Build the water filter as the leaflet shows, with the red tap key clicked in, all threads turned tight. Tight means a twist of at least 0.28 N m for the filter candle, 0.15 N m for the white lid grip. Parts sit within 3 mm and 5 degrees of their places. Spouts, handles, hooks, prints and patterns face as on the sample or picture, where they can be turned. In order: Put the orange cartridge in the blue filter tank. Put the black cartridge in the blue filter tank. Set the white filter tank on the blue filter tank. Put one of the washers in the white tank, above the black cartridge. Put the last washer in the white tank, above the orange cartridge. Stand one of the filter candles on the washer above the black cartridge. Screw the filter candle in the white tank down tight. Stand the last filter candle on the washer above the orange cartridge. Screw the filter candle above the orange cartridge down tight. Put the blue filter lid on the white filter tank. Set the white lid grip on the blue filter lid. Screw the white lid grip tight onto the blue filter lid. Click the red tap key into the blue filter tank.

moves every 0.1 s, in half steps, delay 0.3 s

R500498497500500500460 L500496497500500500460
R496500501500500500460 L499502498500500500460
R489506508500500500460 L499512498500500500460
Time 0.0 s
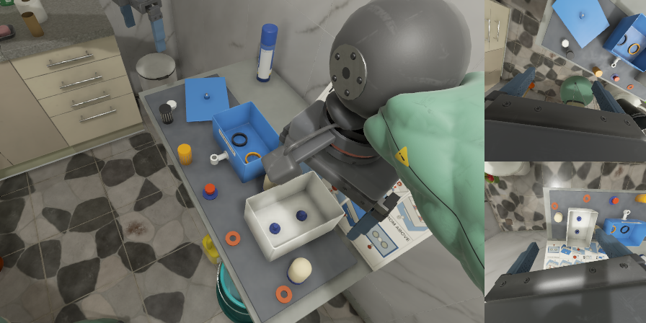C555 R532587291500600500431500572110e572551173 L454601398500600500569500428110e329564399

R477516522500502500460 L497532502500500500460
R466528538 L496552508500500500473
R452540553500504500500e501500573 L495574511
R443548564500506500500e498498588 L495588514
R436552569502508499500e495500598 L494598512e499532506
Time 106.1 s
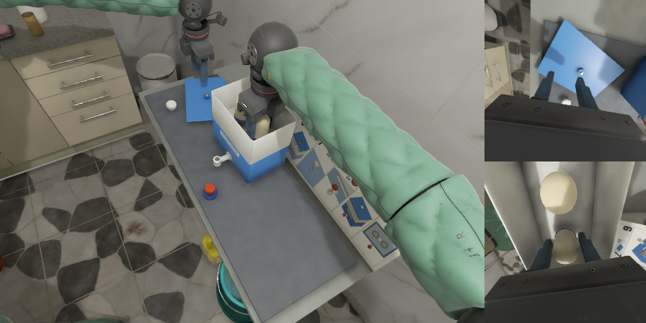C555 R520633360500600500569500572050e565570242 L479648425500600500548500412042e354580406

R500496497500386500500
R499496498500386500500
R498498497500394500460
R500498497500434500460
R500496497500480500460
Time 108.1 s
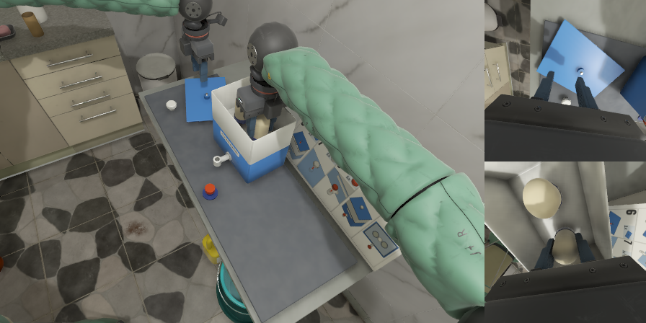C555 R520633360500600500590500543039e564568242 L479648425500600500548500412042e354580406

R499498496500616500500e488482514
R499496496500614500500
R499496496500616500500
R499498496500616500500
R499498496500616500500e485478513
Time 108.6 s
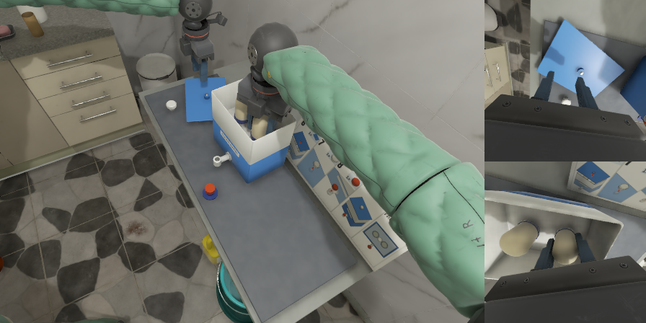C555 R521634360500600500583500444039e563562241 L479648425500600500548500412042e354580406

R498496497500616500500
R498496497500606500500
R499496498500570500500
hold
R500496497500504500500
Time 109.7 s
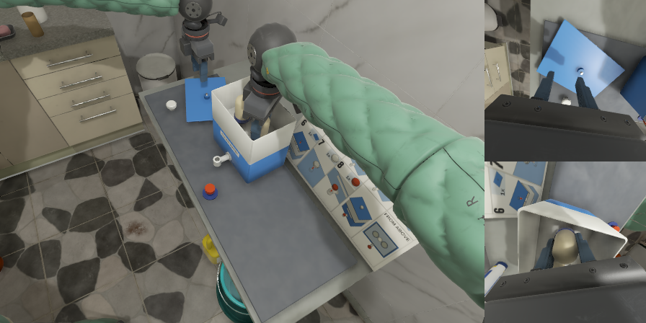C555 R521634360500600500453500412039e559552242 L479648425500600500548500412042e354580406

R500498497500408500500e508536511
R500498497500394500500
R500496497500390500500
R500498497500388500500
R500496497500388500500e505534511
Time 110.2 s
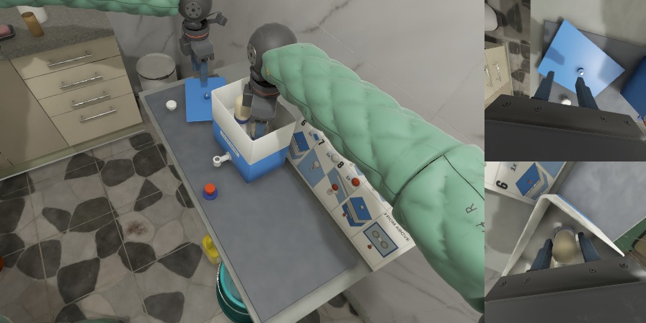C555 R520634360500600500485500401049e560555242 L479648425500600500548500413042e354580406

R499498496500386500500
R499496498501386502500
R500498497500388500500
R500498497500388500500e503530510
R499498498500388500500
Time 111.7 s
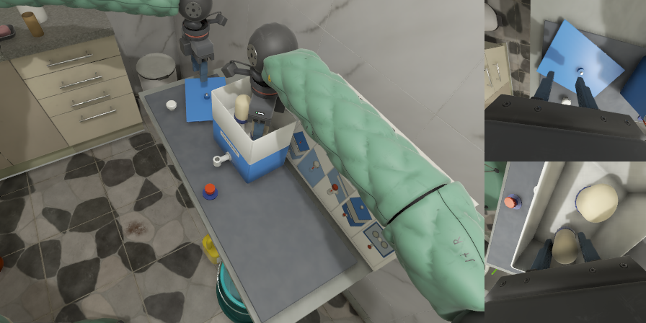C555 R521634360500600500514500599049e565574242 L479648425500600500548500412042e354580406

R500498497500388500500
R500496497500394500460
R499496496500434500460
R500496497500480500460
R500496497500522500490
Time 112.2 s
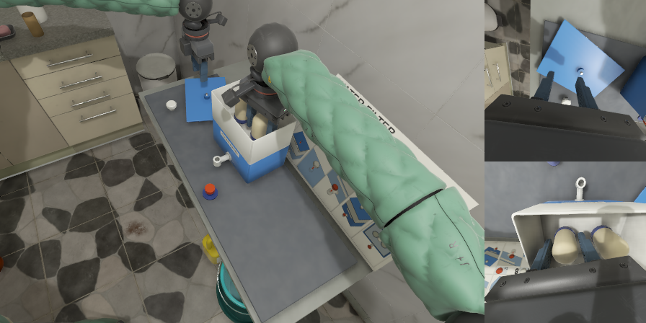C555 R521634360500600500423500564049e566578242 L479648425500600500548500412042e354580406

R500498497500550500490
R499498496500578500490e494494509
R499498496500602500500
R500498497500614500500
R500498497500614500500
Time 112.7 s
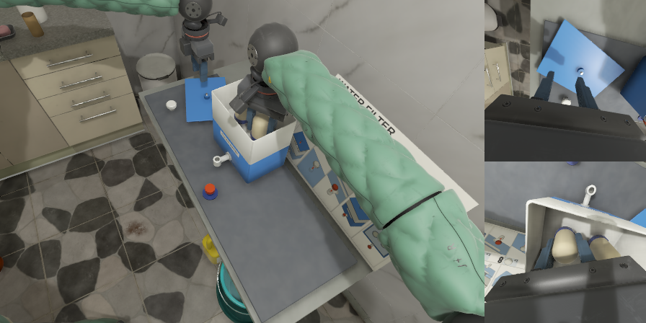C555 R521634360500600500416500554039e566579242 L479648425500600500548500412042e354580406

R500498497500618500500e493488510
R500498497500618500500
R499498498500616500500
R500498497500614500500
R500498497500616500500e493488510
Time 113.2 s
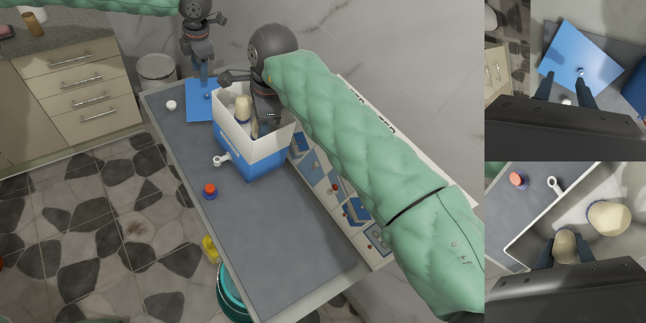C555 R521634360500600500498500600039e566575242 L479648425500600500548500412042e354580406

R499498496500614500500
R498498497500612500500
R499498498500616500500
R500498497500616500500e489484513
R500498497500616500500
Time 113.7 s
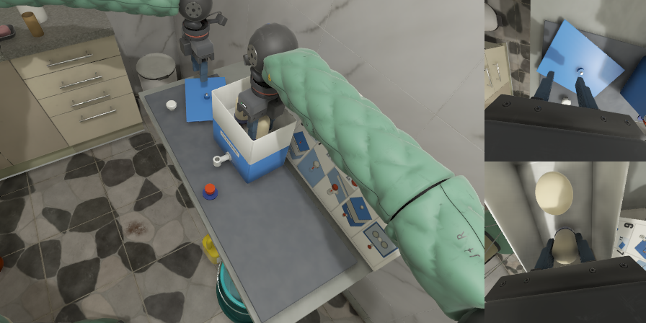C555 R521634360500600500585500552039e565569241 L479648425500600500548500412042e354580406

R499498496500614500500
R500498497500614500500
R500498497500616500500e488480511
R500498497500616500500
R499498498500616500500
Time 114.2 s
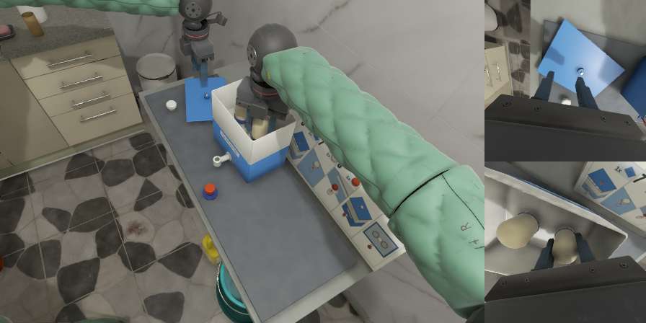C555 R520634360500600500588500453039e563564241 L479648425500600500548500412042e354580406

R500498497500610500500
R500498497500586500500
R500498497500556500500
R500498497500528500500
R500496497500510500500
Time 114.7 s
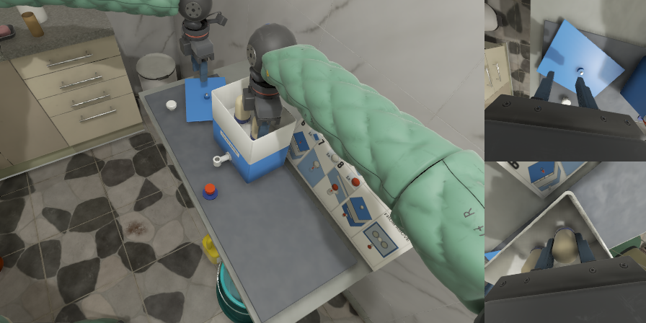C555 R520634360500600500504500400039e561557242 L479648425500600500548500412042e354580406

hold
hold
R498496497500498500511
R498496497500492500500
R499496496500464500500e499516513
R500498497500434500500
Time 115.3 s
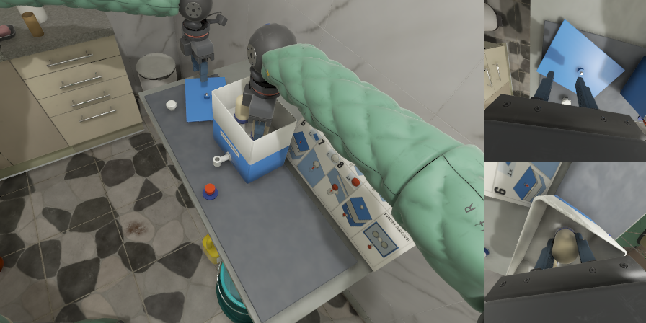C555 R521634360500600500478500402039e560555242 L479648425500600500548500412042e354580406

R500498497500410500500
R500498497500400500500
R500496497500396500500e505534511
R500498497500396500500
R499498498501396502500
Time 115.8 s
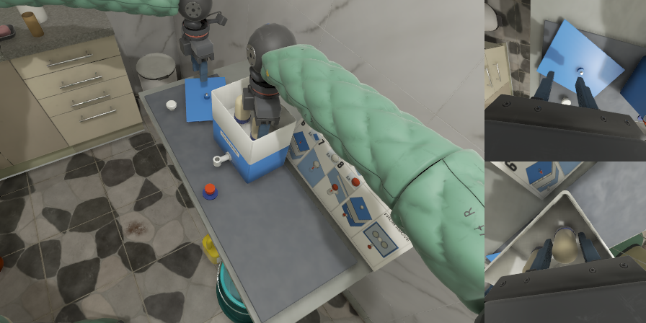C555 R520634360500600500510500401050e561558242 L479648425500600500548500412042e354580406

R499496498501398502500
R500498497500396500500e503530510
R500496497502396499500
R499496498500394500500
R498498497500396500500
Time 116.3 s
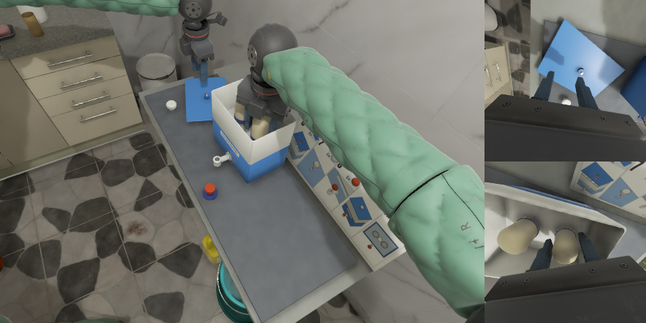C555 R520634360500600500587500450050e563565242 L479648425500600500548500412042e354580406

R499498496500394500500e501528512
R500496497500396500500
R500496497500396500500
R500500497500396500500e500524510
R500498497500396500500
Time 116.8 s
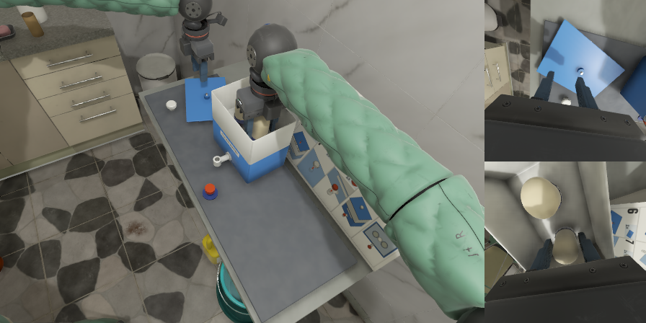C555 R520634360500600500591500541050e565570242 L479648425500600500548500412042e354580406

R499496498500396500500
R499496498500394500500
R500498497500394500500
R500496497501394502500e498520511
R500496497500402500460
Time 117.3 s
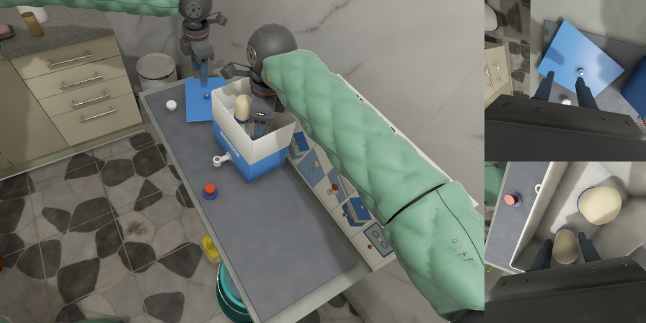C555 R520634360500600500510500599050e565574242 L479648425500600500548500412042e354580406

R500496497500438500460
R498498497500484500460
R500500497500522500490
R500500497500550500490
R500502497500580500490
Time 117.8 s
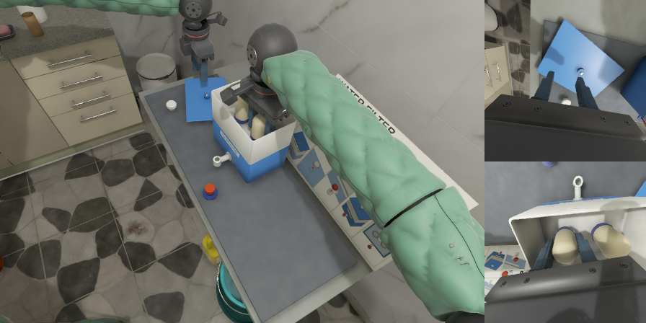C555 R520634360500600500433500575038e566577242 L479648425500600500548500412042e354580406

R500504497500602500500e494498512
R500506497500614500500
R500508497500618500500
R500508497500616500500e494494509
R500508497500616500500e493490510
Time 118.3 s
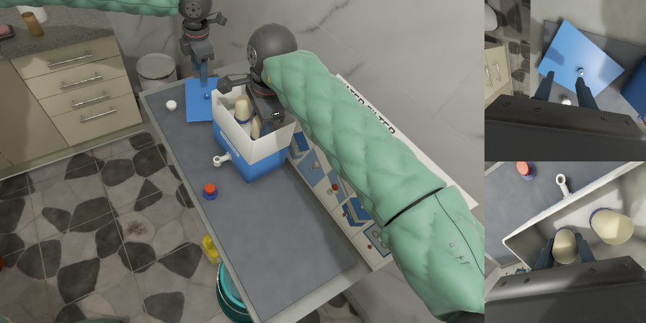C555 R520634360500600500478500598038e566576242 L479648425500600500548500412042e354580406

R499508496500616500500e493490510
R499508496500618500500
R499508496500614500500
R499508496500614500500
R499508496500616500500
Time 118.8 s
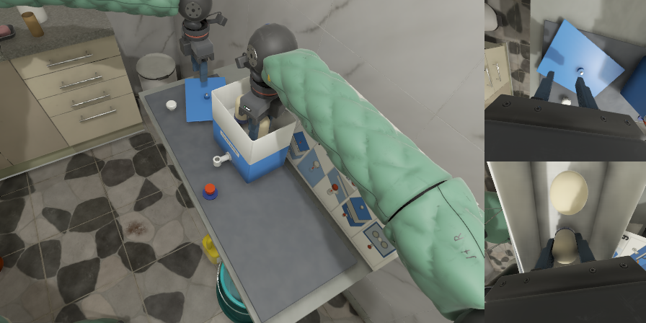C555 R520634360500600500566500575038e565571242 L479648425500600500548500412042e354580406

R499508496500616500500e491488511
R499508496500614500500e489484513
R499508496500612500500
R499508496500588500500
R499508496500560500500
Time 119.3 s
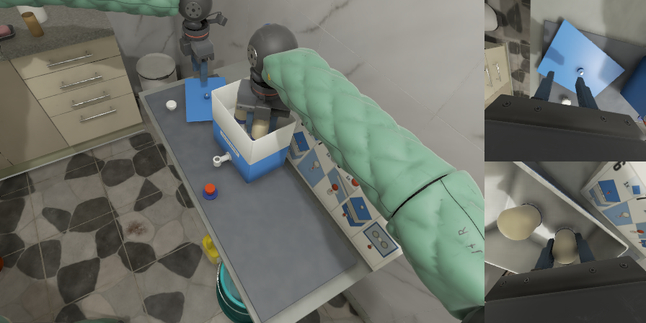C555 R520634360500600500596500472038e564566242 L479648425500600500548500412042e354580406

R499508496500546500500
R500498497500490500500
hold
hold
hold
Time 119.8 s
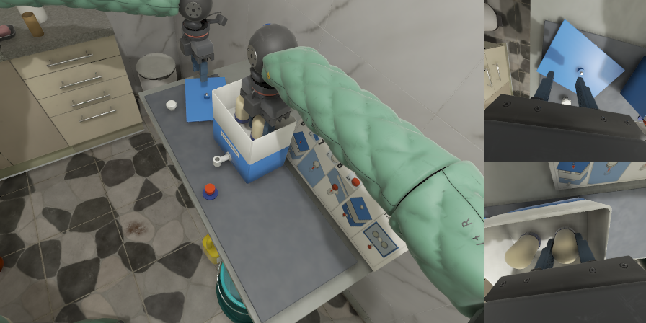C555 R521634360500600500556500417038e562562242 L479648425500600500548500413042e354580406

hold
R498500497500500500500 L505498489
R498504497500504500500 L510500480
R499506496500510500500 L516502471
R500510497500516500500 L518506467
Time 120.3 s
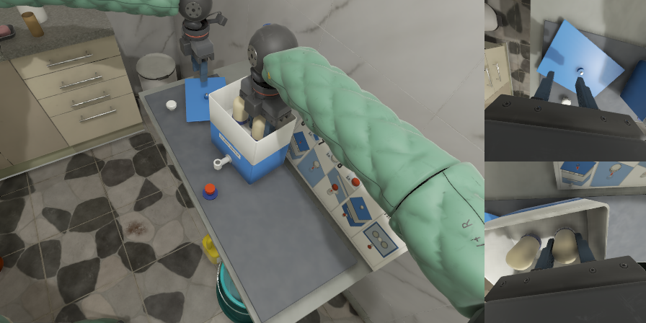C555 R521634360500600500565500424038e563563241 L479648425500600500548500413042e354580406

R500512497500518500500 L518516467
R500514497500524500500 L514526472
R499516498500524500500 L510536483
R499514498500524500500 L504540492e520520503
L500538497e514516502
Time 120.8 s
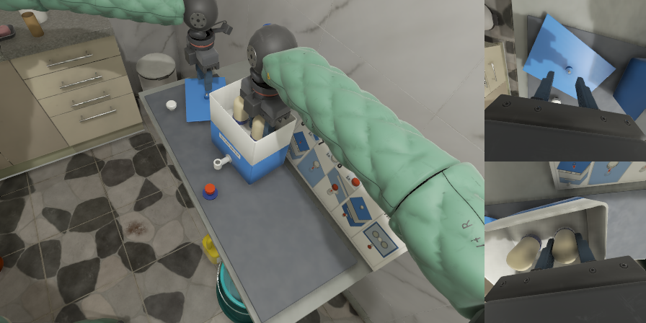C555 R521634360500600500560500420038e563562242 L483650419500600500548500412042e357581406

L500530497e518514501
L500520497
R500514497 L499508498
hold
hold
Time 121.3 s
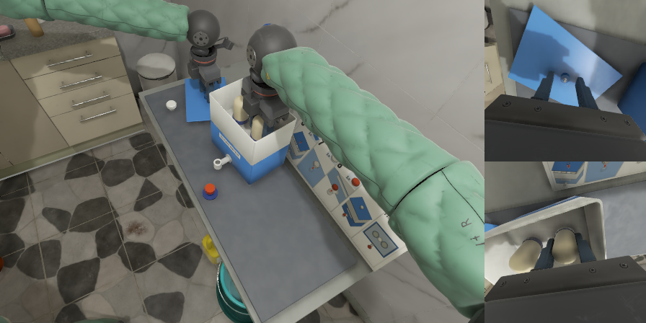C555 R521634360500600500553500415039e562562242 L484661416500600500548500412042e359584407

L502496499
hold
hold
hold
hold
hold
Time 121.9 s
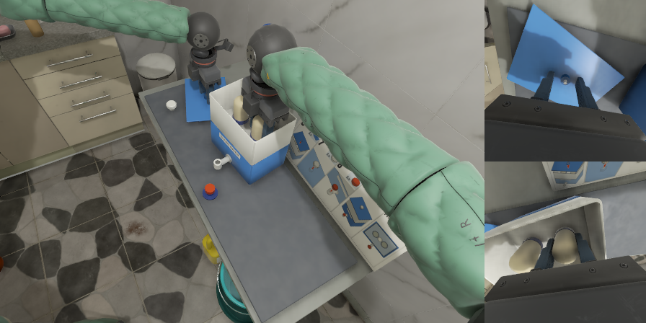C555 R521634360500600500552500415038e562562242 L484661417500600500548500412042e360585407

L499498498
hold
hold
hold
R500498497500500500500
hold
hold
hold
R499496496
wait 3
R499496498500500500511 L499496498500498500460
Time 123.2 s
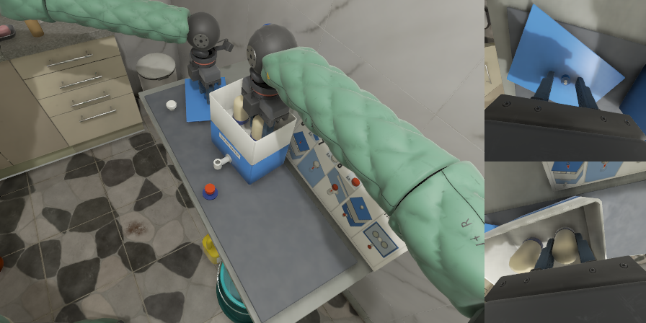C555 R521634360500600500552500415038e562562241 L484662417500600500548500412042e359585407

L499496498500498500460
L500496497500500500460
L500496497500500500477
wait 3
R500496497500504500500
R500488497501508502500
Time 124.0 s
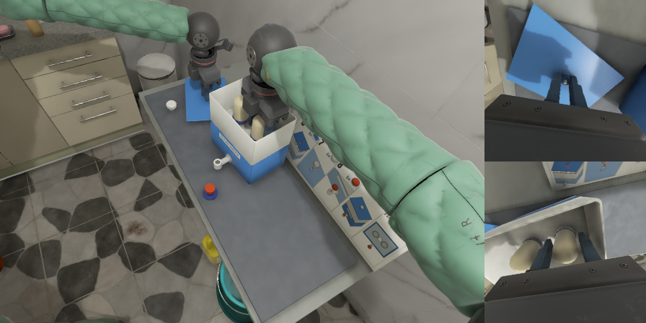C555 R520634360500600500552500415049e562562242 L484661417500600500549500413017e359584407

R500460497
R499432496
R495408494
R488408487498492501497
R474430474495456504500
R463468463493422508500 L500494497
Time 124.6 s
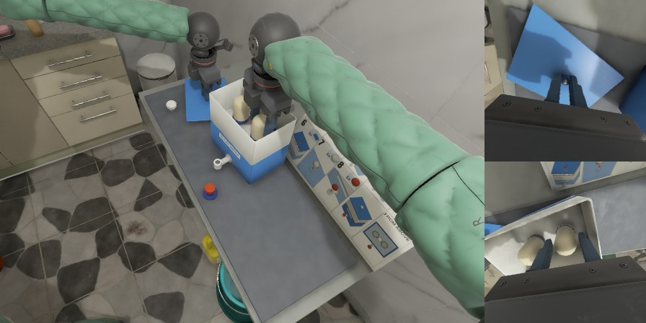C555 R521627360500600501549501413049e562559240 L484661417500600500549500413017e359584407

R463488463490404507500e504526512 L500486497
R471494467490400507500e500526520 L500470497
R474498472489400505500e496526525 L499444498500498500500
R478498474490400503500 L499420498500496500500
R480496473489400498500 L500398497500492500500
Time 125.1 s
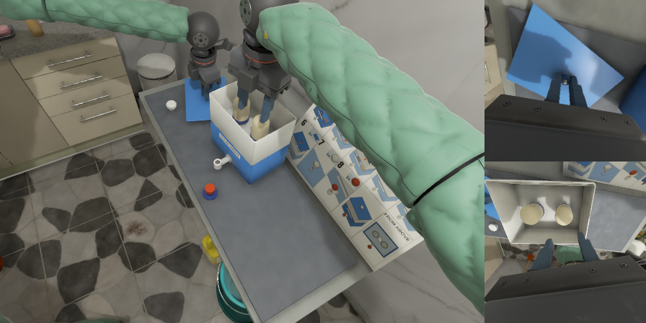C555 R514613354497600495583500444046e562556239 L484661417500600500549500413017e359584407

R481496474488400497500 L500386497500488500500e511460495
R483498477488400497500 L500384497500484500500e512456493
R485498479489398495500 L504380495500482500500e517458493
R485498479491400491500 L508386484501482502500e524460492
R486498481493402490500 L516390471501482502500e531460492
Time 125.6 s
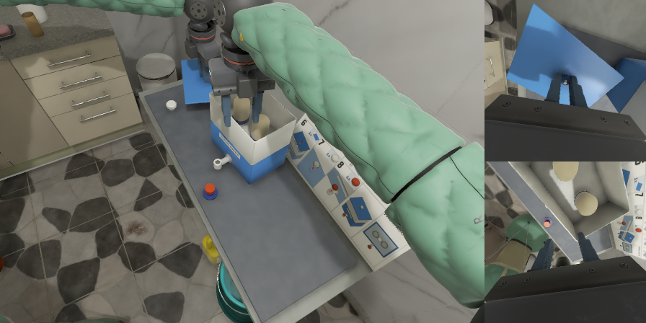C555 R508613348505599485595500530046e561559242 L484641417500600500554500416017e358577406

R484498482495402489500 L529402454500480500500e541462492
R483500483497402490500 L542420435500480500500e553466491
R480504483499400488500 L551444418500480500500e563472491
R477508482499400488500 L558468406500480500500e567476490
R473514480502402489500 L559488405500480500500e570484491
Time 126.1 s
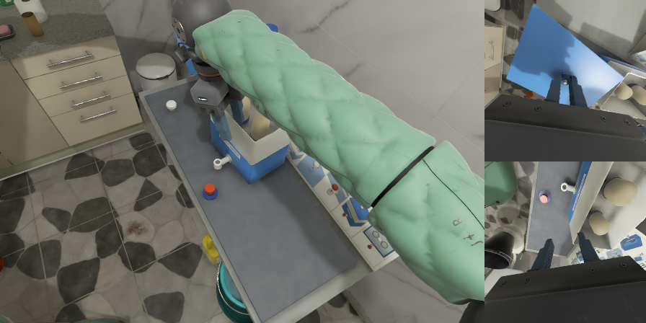C555 R504613343525596491534500594046e561559243 L487612412500600500567500426017e361564403

R466524478504412492500 L559500405500482500500e575490490
R464546472504442495500 L561506401500486500500e579496489
R467566472500474497500 L561508404500488500500e579494487
R476582480 L557512412499490498500e577496486
R486586488 L546518427499492498500e563502488
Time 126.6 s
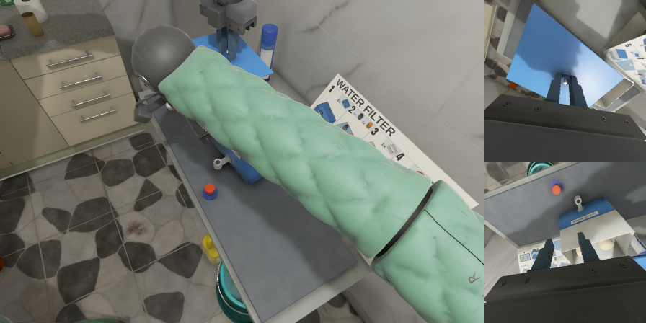C555 R498616340532593515456500590046e565562236 L500605391500600500579500438017e376557400

R495584494 L527526453
R499578496 L511530475
R499562498 L503520490
R499544498e504530505 L500508497
R498524497e501518504
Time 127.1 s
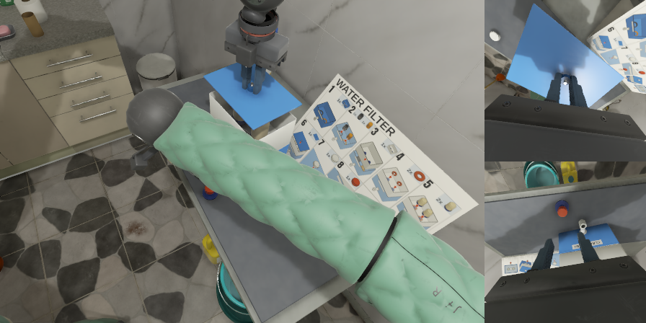C555 R492635335530593522440501580046e567572238 L514609369500600500584500446017e391555397

R499510496e501512502
hold
hold
L500498497
L500504497
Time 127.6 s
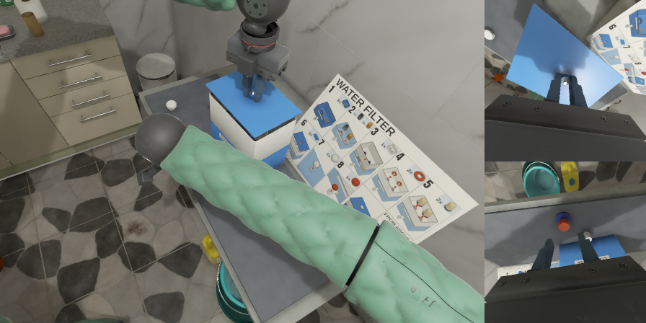C555 R492649335530593521441501580046e567578240 L515614368500600500584500446017e391556397

L499510496
L500514497501500502500
L500514497
L502514496
L499510496
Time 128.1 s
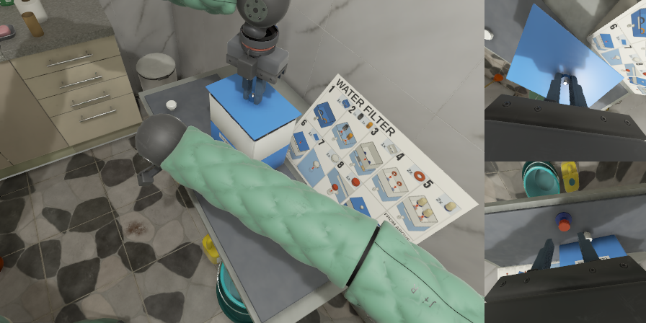C555 R492649335530593521441501580046e567578240 L515616368500600500584500446017e392557397

L499506496
L500502497
L500502497
hold
hold
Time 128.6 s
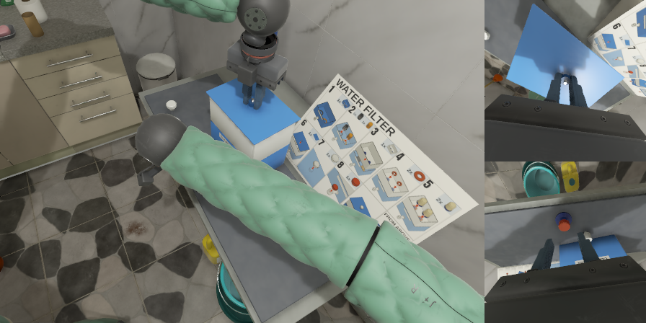C555 R492649335530593521441501580046e567578240 L515619368500600500584500446017e392559398

L500496497500500500500
hold
hold
hold
L499498498500500500517
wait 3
L499494496
L499486496
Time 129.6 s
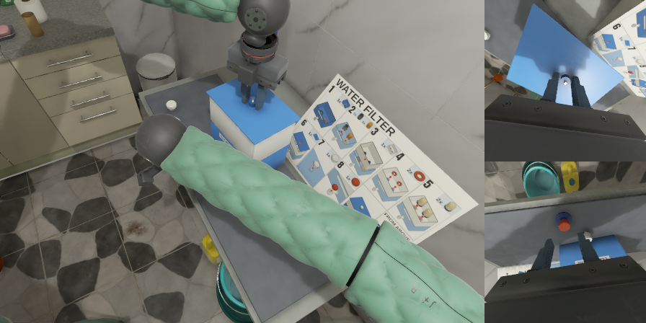C555 R492649335530593521441501580046e567578240 L515619368500600500584500446034e392559398

L498472497
L497448500
L483442510500498500518
L451466531503496500500e456494507
L422496549500494500500e427508516
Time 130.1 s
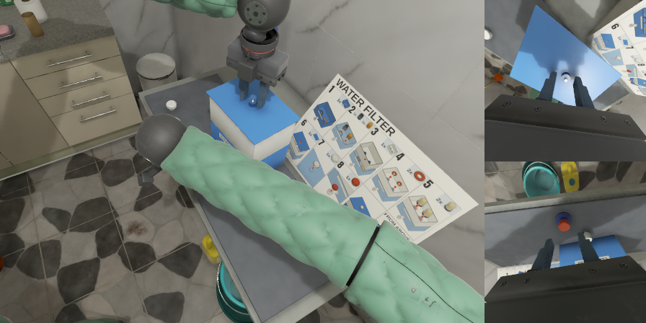C555 R492649335530593521441501580046e567578240 L515617368500600500584500446034e392558398

L408510557500492500500
L411512558500492500500
L412512556500490500500
L412514556501490502500e418526510
L410516556501490502500e418524506
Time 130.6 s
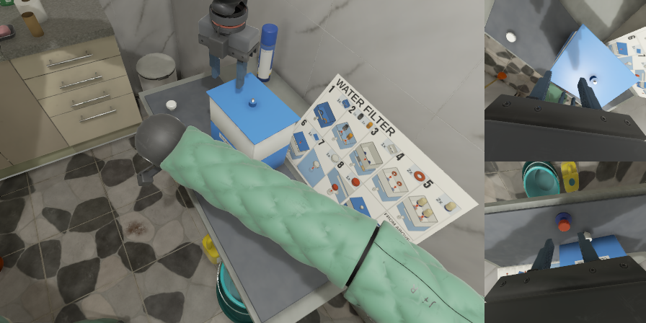C555 R492649335530593521441501580046e567578240 L498611379500600500587500450052e376557400

L413520554500492500500e421528503
L416532554500494500500e425536503
L422544549501494502500e432540502
L433556541e447540502
L446568535e457540502
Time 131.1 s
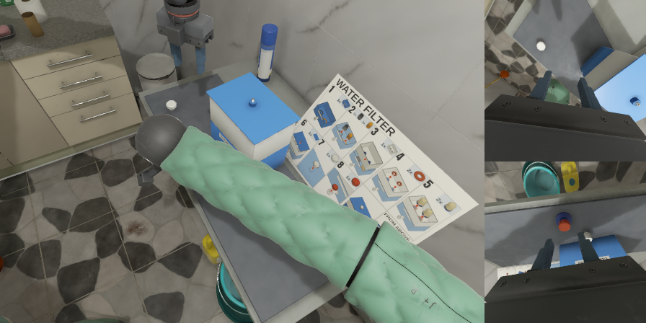C555 R492649335530593522441501580046e567578239 L476617395500600500591500457052e352564403

L460572524500500500500e474536502
L472576516
L480578510
L489568505
L496554501
